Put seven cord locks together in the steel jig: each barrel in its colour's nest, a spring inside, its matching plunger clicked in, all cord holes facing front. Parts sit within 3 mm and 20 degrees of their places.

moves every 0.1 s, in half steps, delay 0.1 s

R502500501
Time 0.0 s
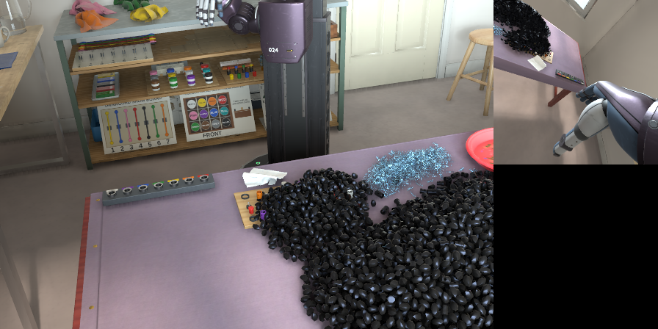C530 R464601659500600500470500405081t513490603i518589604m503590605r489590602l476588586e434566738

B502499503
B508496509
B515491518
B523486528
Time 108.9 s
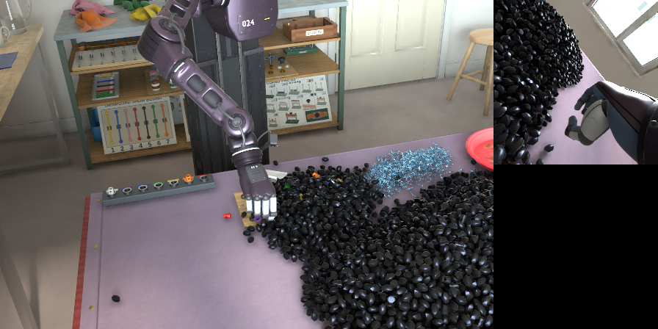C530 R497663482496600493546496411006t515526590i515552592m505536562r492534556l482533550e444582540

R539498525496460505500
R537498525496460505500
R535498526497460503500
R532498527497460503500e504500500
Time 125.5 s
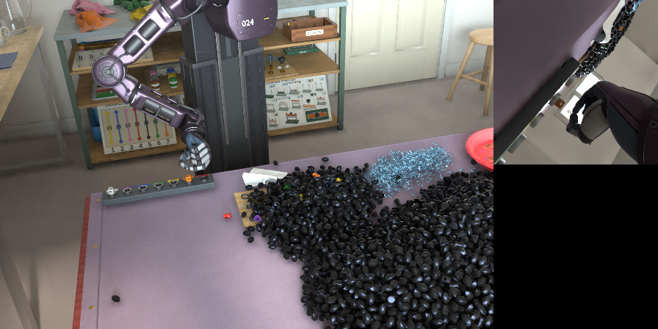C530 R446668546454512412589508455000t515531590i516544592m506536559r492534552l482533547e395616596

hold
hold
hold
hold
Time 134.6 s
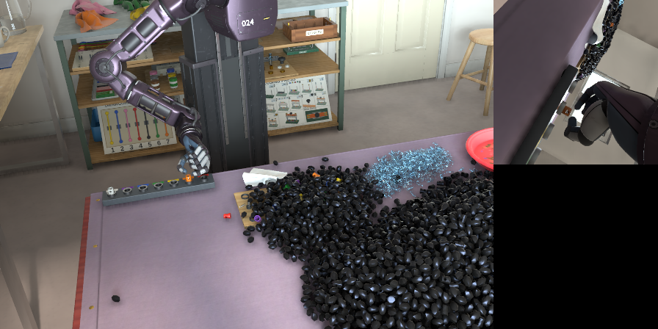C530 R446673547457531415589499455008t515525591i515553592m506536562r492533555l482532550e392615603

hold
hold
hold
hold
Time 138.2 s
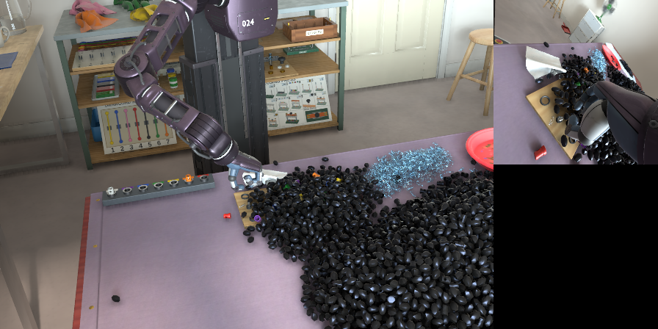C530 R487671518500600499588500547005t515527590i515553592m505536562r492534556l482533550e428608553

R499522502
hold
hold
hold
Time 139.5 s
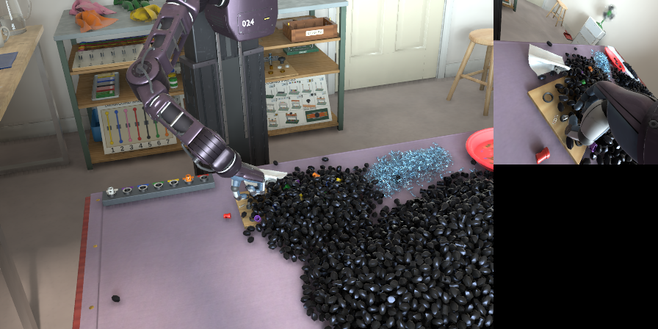C530 R486675518500600500588500548005t515527590i515553592m505536562r492534556l482533550e430610554

hold
hold
hold
hold
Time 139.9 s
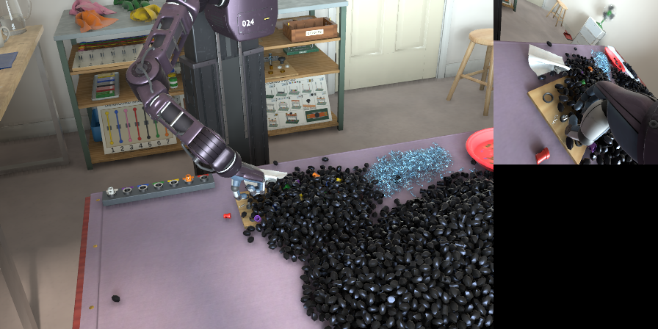C530 R487675518500600500588500548005t515527590i515553592m505536562r492534556l482533550e429610554

hold
R499512502
R498522504
R500524504
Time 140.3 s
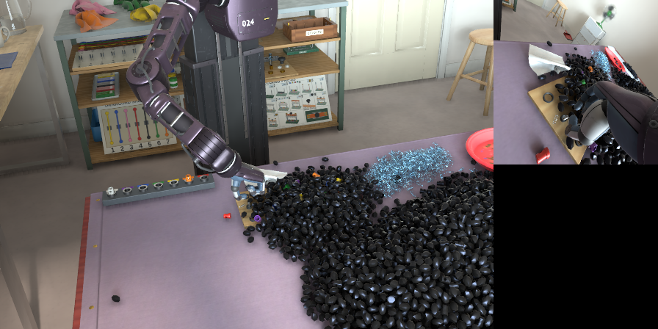C530 R486676518500600500588500548005t515527590i515553592m505536562r492534556l482533550e430611554

R501520503
R501514503
R501508503
R502504501
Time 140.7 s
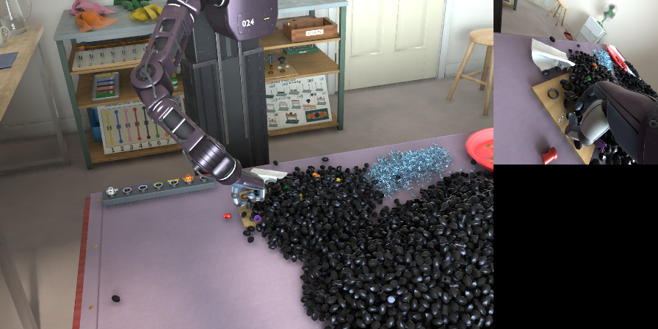C530 R486680519500600500588500548005t515527590i515553592m505536562r492534556l482533550e432612554

R502504501
hold
hold
Rt500504500i501494499
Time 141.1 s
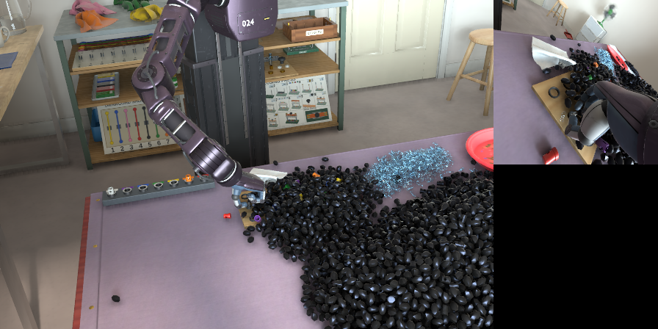C530 R486681518500600500588500548005t515527590i515553592m505536562r492534556l482533550e432613554

hold
hold
Rt500503500i500495500
hold
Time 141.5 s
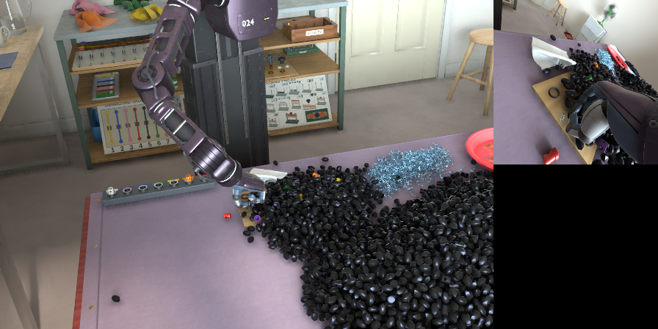C530 R486681518500600500588500548000t515530590i516547592m505536562r492534556l482533550e432613554

Rt500499500i500499500m500500499r500500499
Rt500501499i500498499l500500499
Rm500501498r500500498
Rl500500498
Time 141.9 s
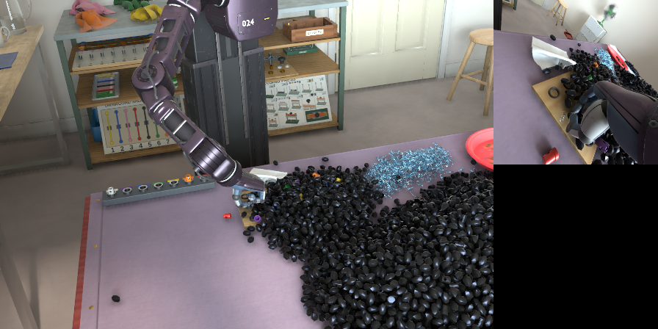C530 R486681518500600500588500548000t515530590i516546592m505536561r492534555l482533549e432612554

hold
hold
R499496502
R499490502
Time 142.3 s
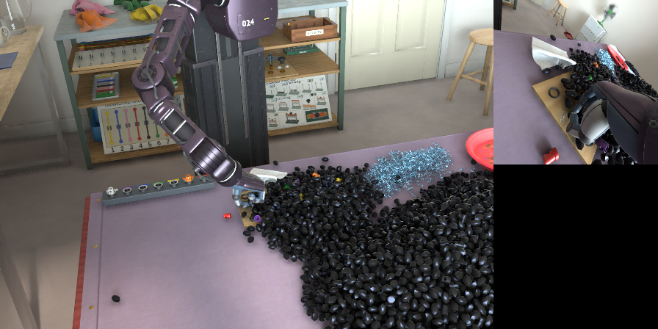C530 R486681518500600500588500548000t515530590i516546592m505537560r492534554l482533548e432612554

R499484502
R502480501
R502478501
R501474503
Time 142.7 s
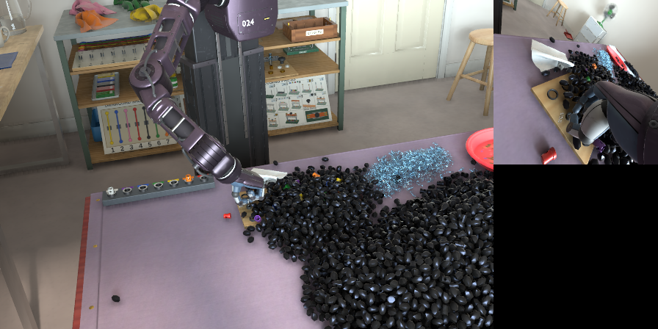C530 R486678518500600500588500548000t515530590i516546592m505537560r492534554l482533548e430611554

R499464502500502500500
R495452496500506500500
R478452471500516500500
R458460450500528500500
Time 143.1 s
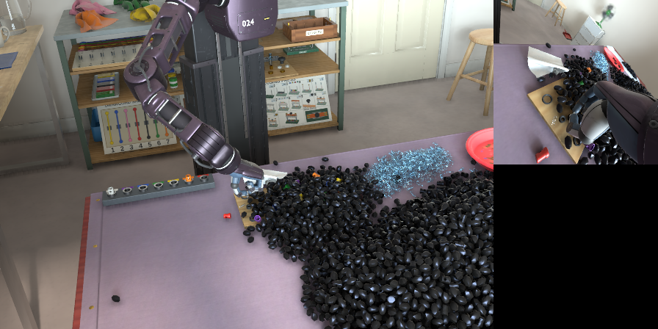C530 R485670517500600500589500545000t515530590i516546592m505537560r492534554l482533548e426607554

R453474443500536500500
R457484449500538500500
R464492457500538500500
R468496463500540500500
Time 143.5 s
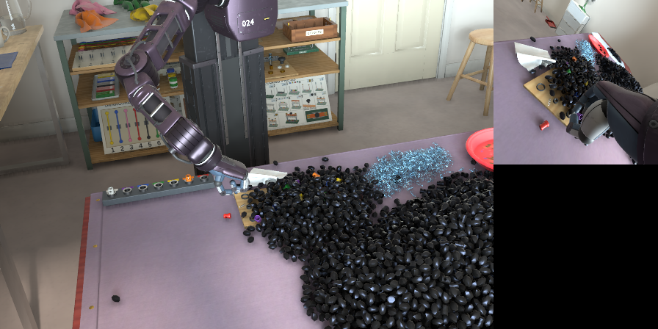C530 R476666506500600501598500522000t515530590i516546592m505537560r492534554l482533548e423604554

R471498466498540499500e479486504
R473498471498540499500e476484505
R474496474499540502500e480490507
R476498475499540502500
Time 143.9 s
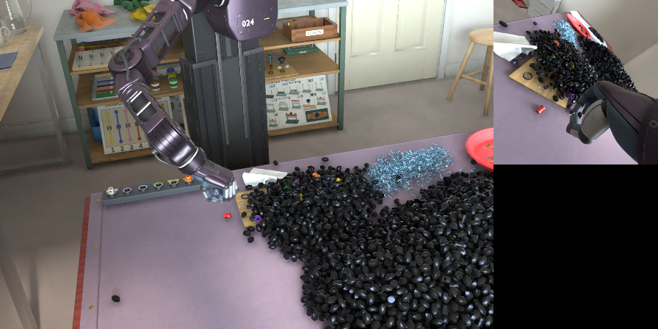C530 R470665499500600500600500494000t514530590i516546592m505537560r492534554l482533548e419602555

R476498475500540500500
R477500477498538499500
R479500478498538499500
R479498478500540500500
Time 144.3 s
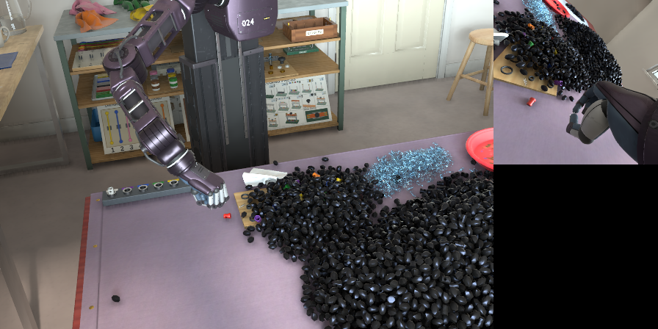C530 R465665494500600500594500467000t514530590i516546592m505537560r492534554l482533548e415601557

R480498481500540500500
R477498482499540502500
R479498482497538501500
R480498481498540499500
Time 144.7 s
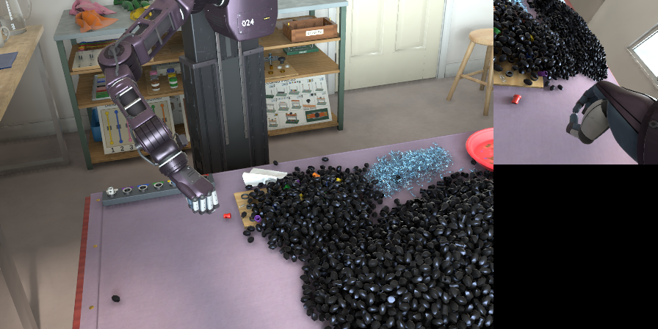C530 R461665490500600500581500442000t514530590i516546592m505537560r492534554l482533548e413599558

R479500482500540500500
R479498482500540500500
R479498482500540500500
R478498484500540500500
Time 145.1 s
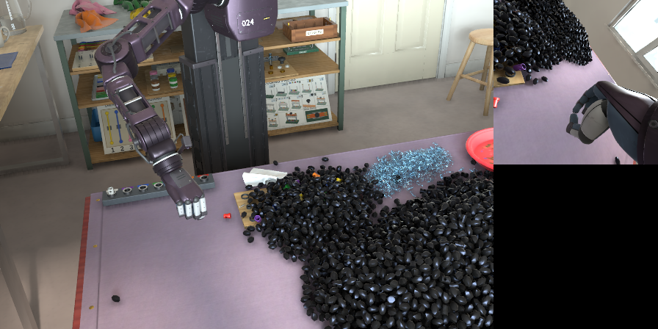C530 R456665486500600500562500422000t514530590i516546592m505537560r492534554l482533548e411598558

R478498484500540500500
R478498486499540502500
R476498485499540502500e501496498
R476498485498540499500
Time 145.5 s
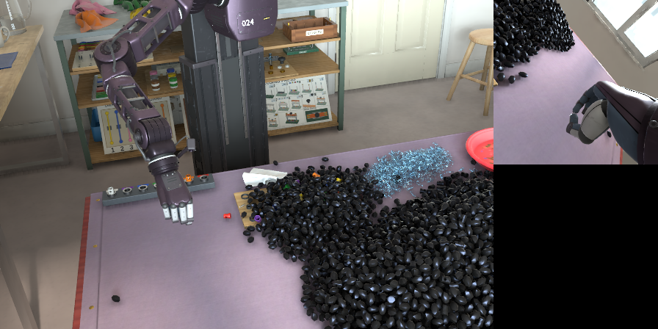C530 R451665482500600500538500408000t514530590i516546592m505537560r492534554l482533548e411598558

R473498486498540499500
R472500488500538500500
R470500489500540500500
R463500489500540500500
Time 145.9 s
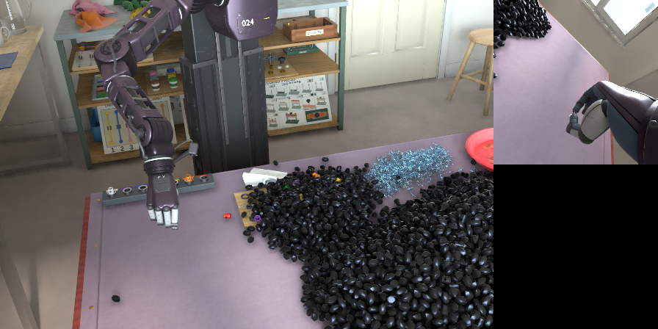C530 R446665479500600500511500401000t514530590i516546592m505537560r492534554l482533548e412598558

R449498493499536502500
R435498500499530502500
R427498514500506500500
R427498528500482500500
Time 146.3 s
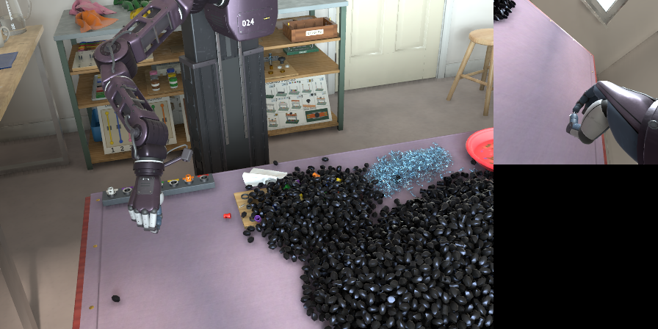C530 R433665479500600500489500401000t514530590i516546592m505537560r492534554l482533548e408597560

R442498534500466500500
R457498534500460500500
R468498534500460500500
R472500536500460500500
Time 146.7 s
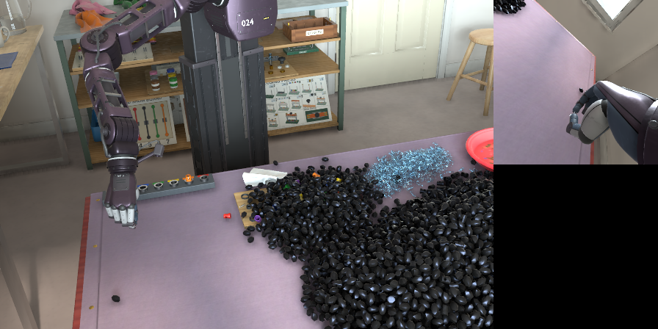C530 R423665484500600500512500401000t514530590i516546592m505537560r492534554l482533548e400590565

R474498537500460500500
R477498534500462500500
R487498521500476500500
hold
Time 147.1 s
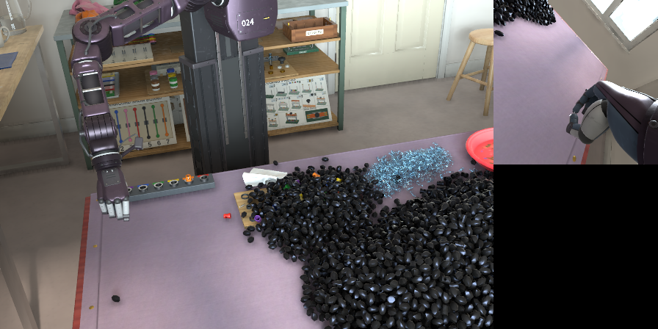C530 R418665491500600500537500407000t514530590i516546592m505537560r492534554l482533548e396586567

R504498502
hold
hold
hold
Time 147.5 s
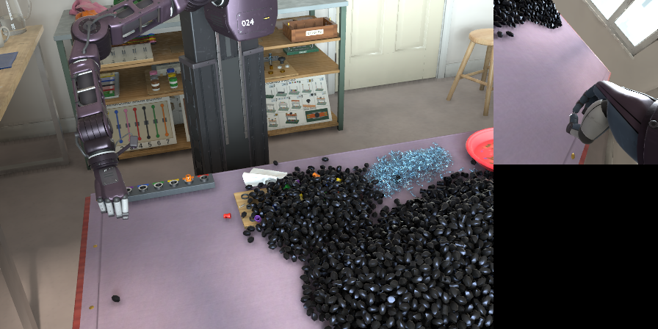C530 R417665491500600500538500408000t514530590i516546592m505537560r492534554l482533548e396586567

hold
R506498502
hold
hold
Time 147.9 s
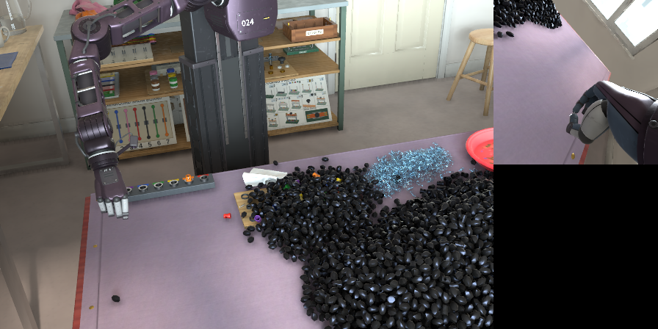C530 R418665491500600500538500408000t514530590i516546592m505537560r492534554l482533548e396586567

hold
R492500518500484500500
R483500534500468500500
R476498542499460502500
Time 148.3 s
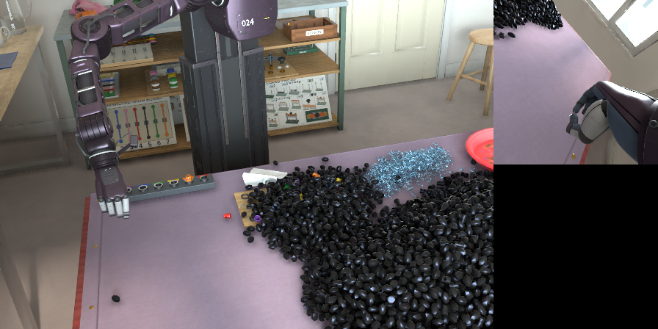C530 R417665493500600500545500410000t514530590i516546592m505537560r492534554l482533548e395585569

R478498543500460500500
R478498547500460500500
R478498547500462500500
R484498537500472500500
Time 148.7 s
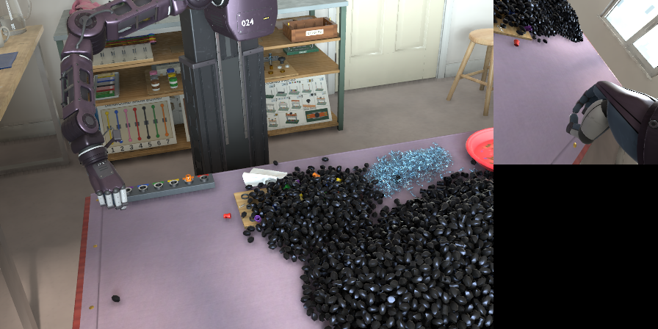C530 R412665502500600500567500426000t514530590i516546592m505537560r492534554l482533548e393581571

R492498525500482500500
R494498519500488500500
R495498517500490500500
R495500517500490500500
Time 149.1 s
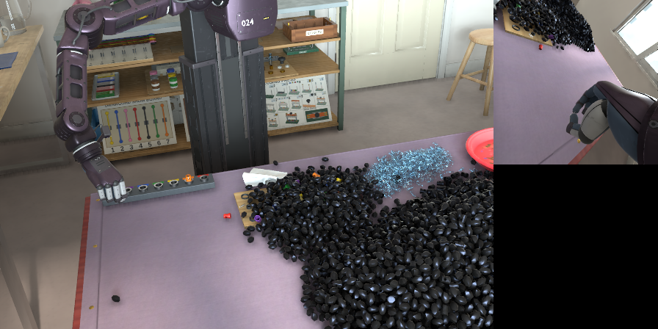C530 R409665507500600500576500435000t514530590i516546592m505537560r492534554l482533548e392579571

R495500517500490500500
R495500517502492501500
R495498517502492501500
R496500520501490498500e489510515
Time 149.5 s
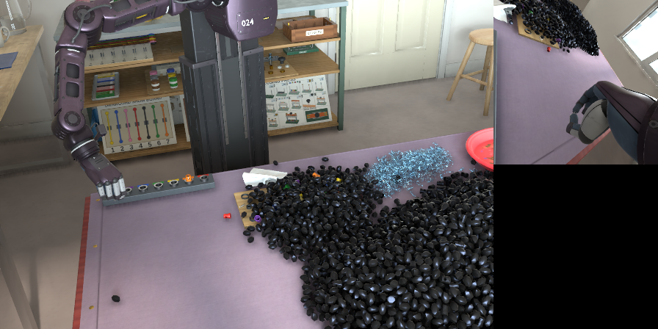C530 R408665510500600500580500440000t514530590i516546592m505537560r492534554l482533548e392577572

R494500525500490500500e481518529
R486498533500490500500e476516536
R481488535499488502500e475510539
R479490539499488502500e475514544
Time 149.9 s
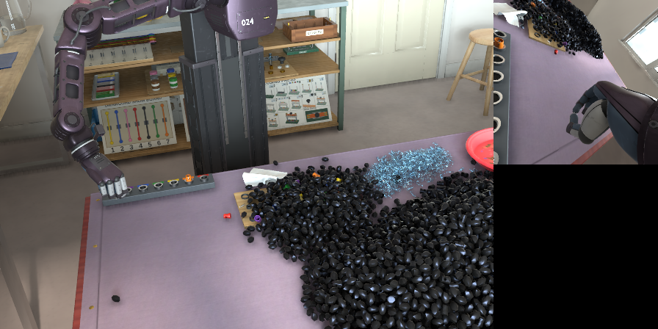C530 R407666514501600501584500445000t514530590i516546592m505537560r492534554l482533548e389580577

R481492533497488501500
R491496527498490499500
R485500546500490500500e480522546
R474502576502492501500e471532583
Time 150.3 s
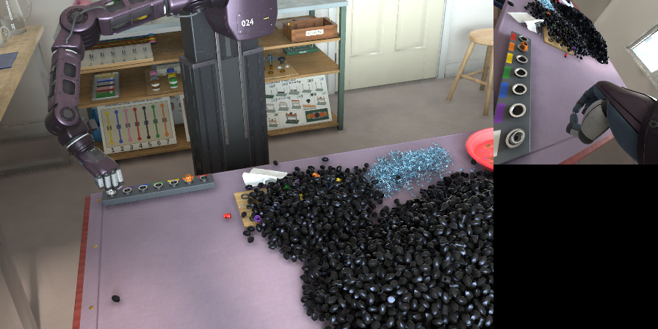C530 R403666522500600500588500453000t514530590i516546592m505537560r492534554l482533548e385583585

R470506587500494500500e473538595
R475514570500500500500e485536576
R487516540e495528542
hold
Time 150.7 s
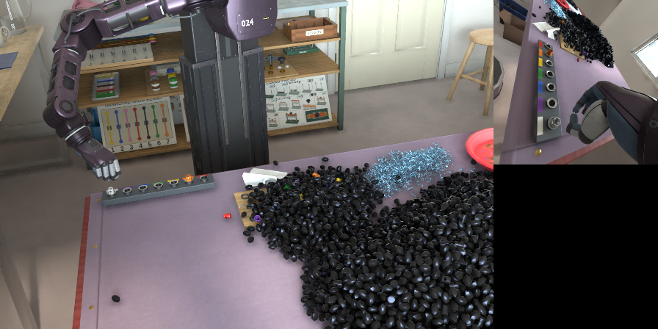C530 R398668536500600500589500454000t514530590i516546592m505537560r492534554l482533548e381590601

hold
R503500499
R502500501
hold
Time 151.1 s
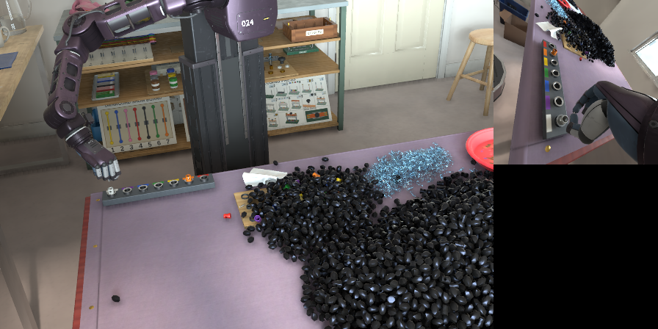C530 R398668536500600500589500454000t514530590i516546592m505537560r492534554l482533548e381590601

hold
R502500501500502500500
hold
hold
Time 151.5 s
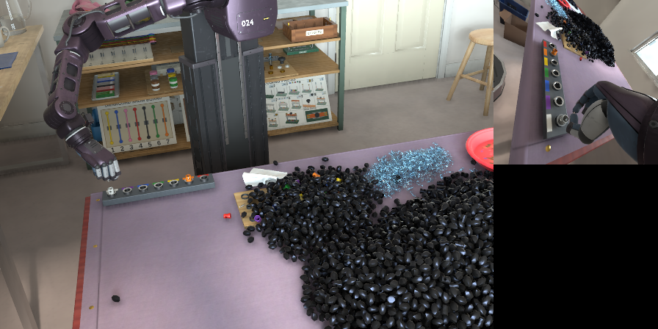C530 R398669537500600500589500454000t514530590i516546592m505537560r492534554l482533548e381590601

hold
hold
hold
hold
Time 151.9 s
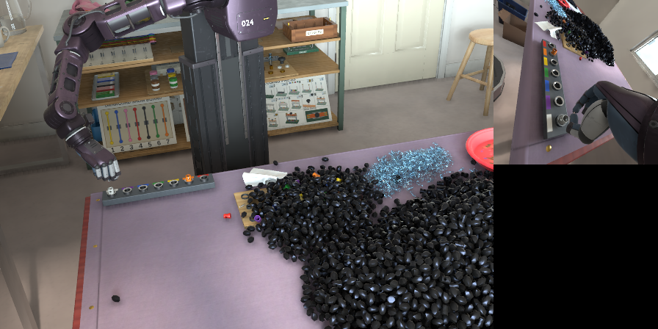C530 R398669537500600500589500454000t514530590i516546592m505537560r492534554l482533548e381590601

hold
hold
hold
hold
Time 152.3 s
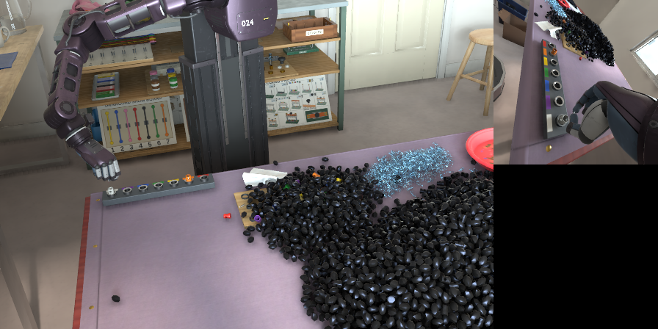C530 R398669537500600500589500454000t514530590i516546592m505537560r492534554l482533548e381590601

hold
hold
hold
hold
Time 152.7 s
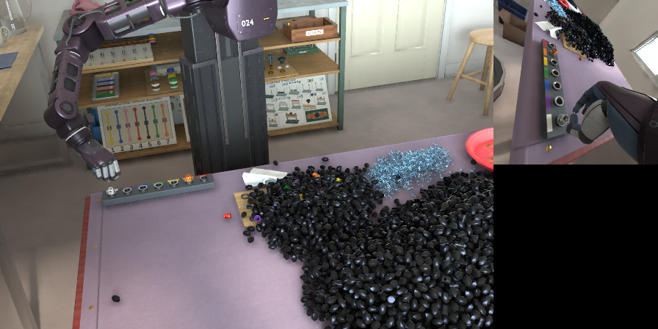C530 R398669537500600500589500454000t514530590i516546592m505537560r492534554l482533548e381590601

hold
hold
hold
hold
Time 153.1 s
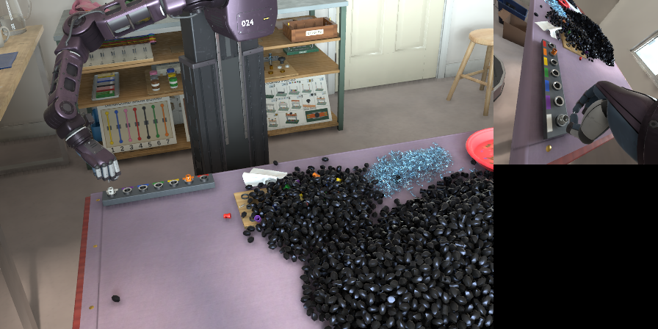C530 R398669537500600500589500454000t514530590i516546592m505537560r492534554l482533548e381590601

hold
R503500499
R503510499e505516498
R502520496e510530498
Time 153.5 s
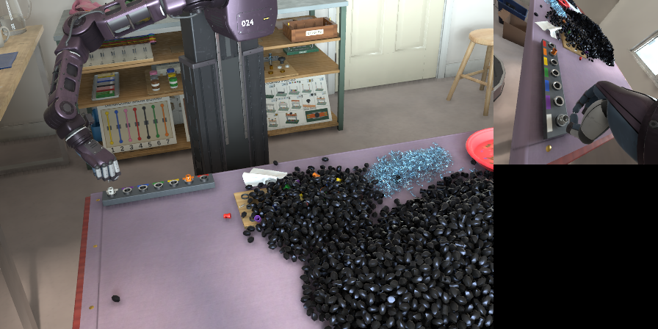C530 R398669536500600500589500454000t514530590i516546592m505537560r492534554l482533548e382591601

R502522496e511534500
R503518499e508526501
R502512501e506520501
R502508501e506516502
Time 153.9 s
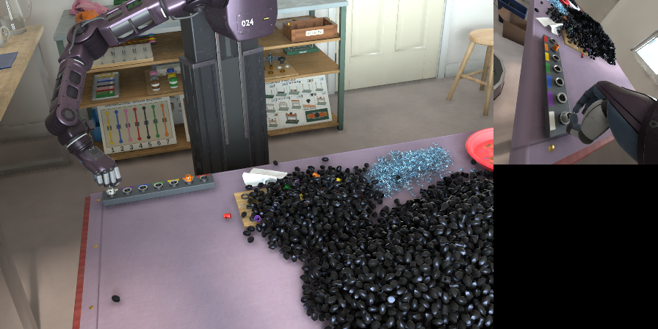C530 R398673536500600500589500454000t514530590i516546592m505537560r492534554l482533548e383597601

R502508501
R502508501
hold
hold
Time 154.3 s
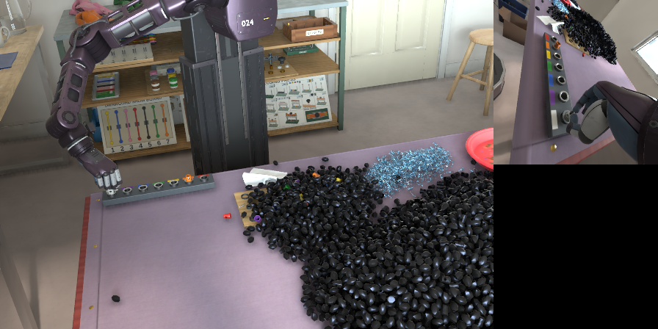C530 R397675536500600500589500454000t514530590i516545592m505537560r492534554l482533548e384599601

Rt500501500i500499500
Rt500499500i500501500
Rt500496500i500504500
Rt500495500i499505500
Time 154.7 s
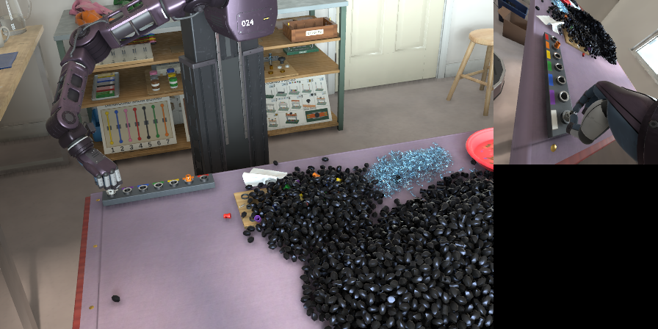C530 R397675536500600500589500454001t514529590i516547592m505537560r492534554l482533548e384599601

hold
Rt500499500
Rt500501500i500503500m500500501r500500501l500500501
hold
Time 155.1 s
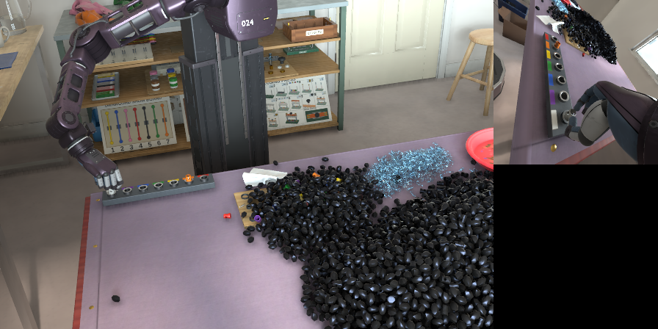C530 R397675536500600500589500454006t514526590i515551592m505537560r492534554l482533548e384599601

hold
Rm500500501r500500501l500500501
hold
hold
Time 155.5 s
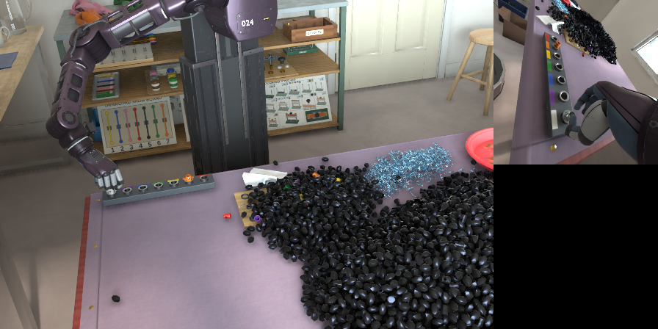C530 R397675536500600500589500454006t514526590i515553592m505537562r492534555l482533550e384599601

hold
hold
hold
hold
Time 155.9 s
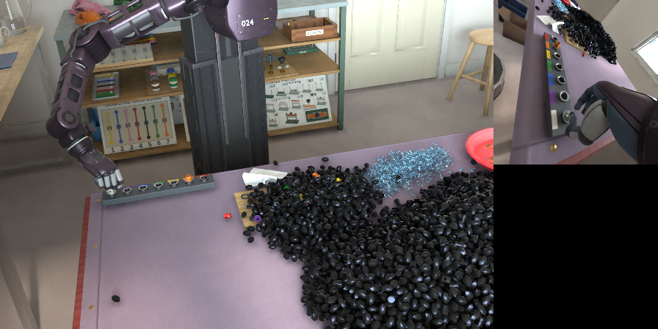C530 R397675536500600500589500454006t514527590i515553592m505537562r492534555l482533550e384599601

hold
hold
hold
hold
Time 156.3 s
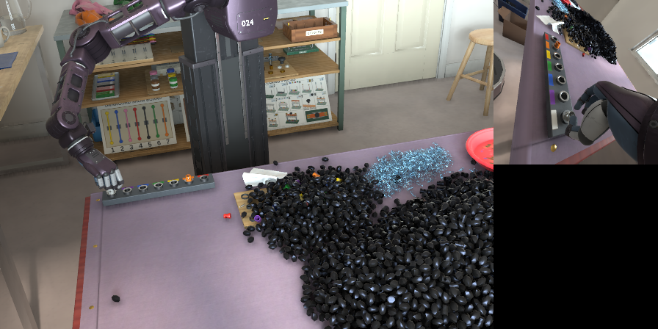C530 R397675536500600500589500454006t514527590i515553592m505537562r492534555l482533550e384599601

hold
hold
hold
hold
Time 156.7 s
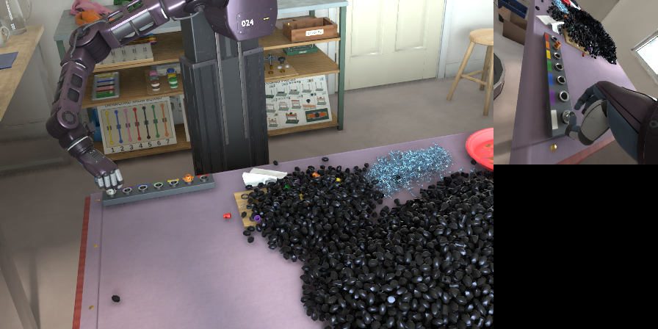C530 R397675536500600500589500454006t514527590i515553592m505537562r492534555l482533550e384599601

hold
hold
hold
hold
hold
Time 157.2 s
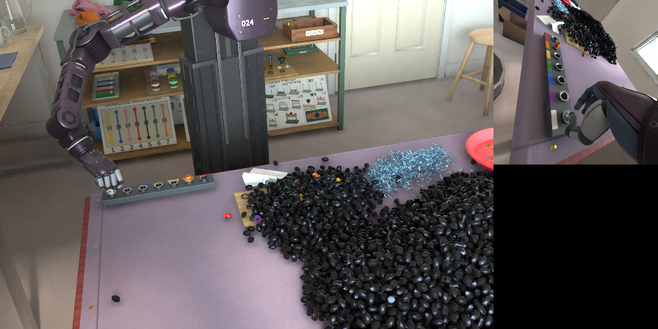C530 R397675536500600500589500454006t514527590i515553592m505537562r492534555l482533550e384599601

hold
hold
hold
hold
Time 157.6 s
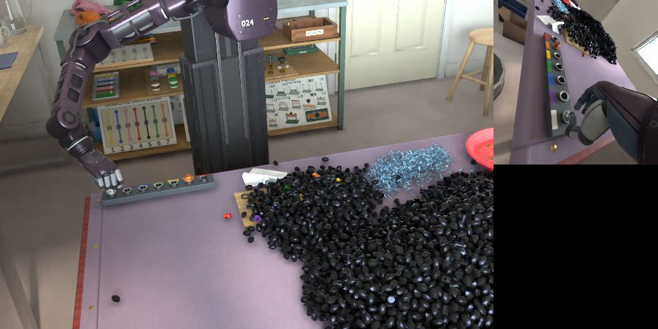C530 R397675536500600500589500454006t514527590i515553592m505537562r492534555l482533550e384599601

hold
hold
hold
hold
